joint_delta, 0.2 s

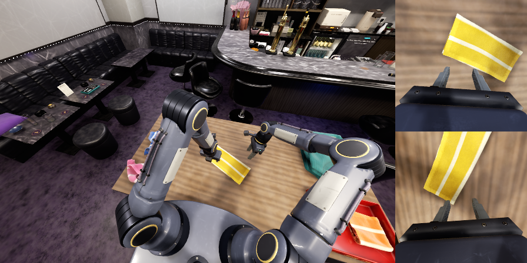R joints 21 58 30 80 -42 61 -68, 534 -187 116, -12 16 -98, 99 6 -11, 53. L joints -37 55 -22 111 7 9 8, 452 29 101, 23 -13 -97, -15 -98 9, 55. Torso joints 593. Base. Camera 49 18 823, 62 16 -76, 25 -97 0

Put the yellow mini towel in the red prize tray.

R492528514477485518417503 L490518502487491502494500
